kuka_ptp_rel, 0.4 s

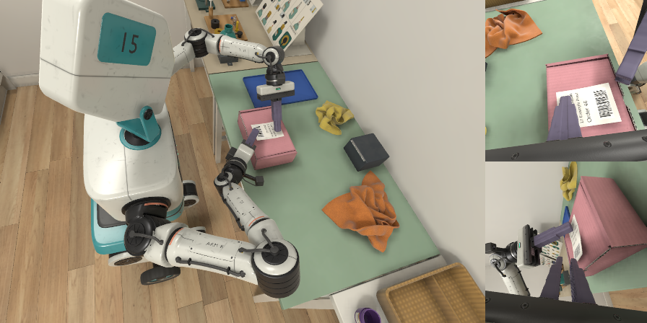R joints 119 33 -127 141 -10 -47 41, 421 58 121, 60 76 -23, -29 -6 -95, 16. L joints 95 40 -82 84 -63 75 -47, 531 87 92, 3 -58 -81, -100 -1 -3, 0. Torso joints 193. Base. Camera 160 -425 844, 23 46 -86, 95 -28 10

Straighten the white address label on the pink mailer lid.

R: PTP_REL {A1 13.38, A2 10.41, A3 -3.62, A4 -0.34, A5 -0.74, A6 22.03, A7 -7.26}
R: GRIP(36.1)
L: PTP_REL {A1 0.21, A2 -0.01, A3 0.10, A4 -0.05, A5 0.09, A6 0.26, A7 0.10}
